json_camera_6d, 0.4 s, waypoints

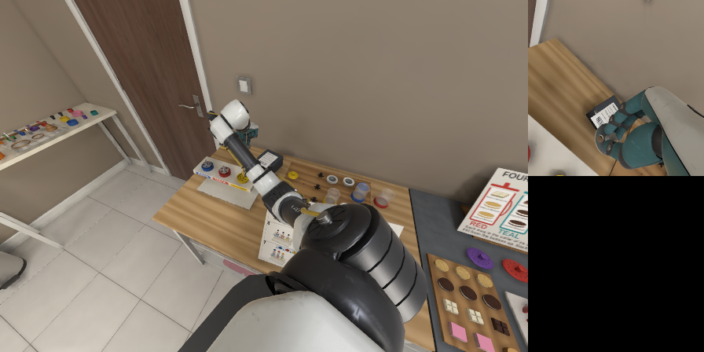R -82 -141 777, 0 68 73, 22 -71 66, 5, tips 15 36 124, 23 56 125, 7 57 125, -10 43 57, -21 41 52. Base. Head -49 47. Camera 757, 0 -68 -73
{"arm": {"position": [-0.082, -0.141, 0.777], "rotation": [-0.976, -0.162, 0.148, 0.220, -0.715, 0.664], "gripper": 0.005, "thumb": [0.015, 0.036, 0.124], "index": [0.023, 0.056, 0.125], "middle": [0.007, 0.057, 0.125], "ring": [-0.010, 0.043, 0.057], "little": [-0.021, 0.041, 0.052]}, "base": [0.000, 0.000, 0.000], "head": [-0.854, 0.818]}

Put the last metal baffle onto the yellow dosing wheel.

{"arm": {"position": [-0.100, -0.069, 0.768], "rotation": [-0.944, -0.240, 0.225, 0.329, -0.693, 0.641], "gripper": 0.000, "thumb": [0.014, 0.044, 0.122], "index": [0.023, 0.053, 0.124], "middle": [0.006, 0.052, 0.123], "ring": [-0.010, 0.043, 0.056], "little": [-0.021, 0.042, 0.051]}, "base": [0.000, 0.000, 0.000], "head": [-0.854, 0.817]}
